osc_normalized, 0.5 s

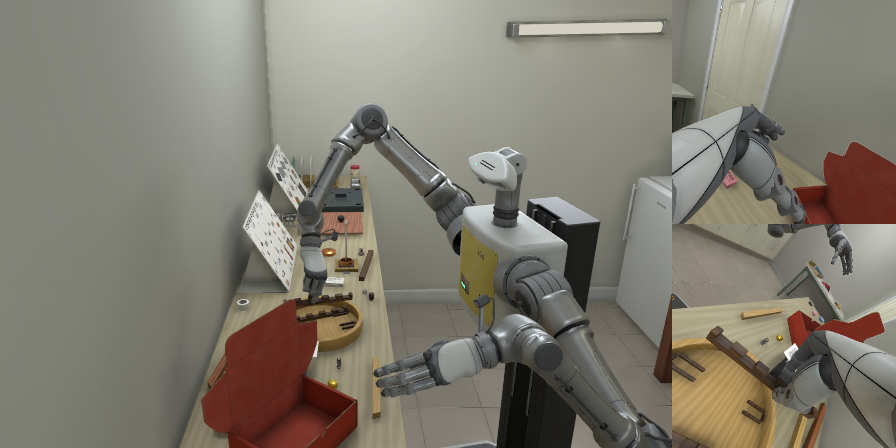R 552 -167 141, 23 2 -97, -11 99 -1, 1, tips 16 38 134, 17 63 135, 7 48 68, -11 47 60. L 479 433 309, 70 -51 -50, -69 -67 -28, 104, tips 9 10 133, 25 -112 135, 6 -113 135, -11 -113 131. Base. Camera 752 1268 948, -18 -91 -37, -98 20 -2

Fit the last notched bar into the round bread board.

[-0.069, -0.068, -0.386, -0.016, 0.000, 0.006, 1.00, 0.000, -0.004, 0.000, 0.001, 0.008, 0.008, 0.000, 0.000, 0.000, 0.000, 0.000, 0.000, 0.003, 0.001, -0.001, 0.000, 0.000, 0.000, -1.00, 0.000, 0.000, 0.000, 0.000, 0.000, 0.000, 0.000, 0.000, 0.000, 0.000, 0.000, 0.000, 0.000, 0.000, 0.000]
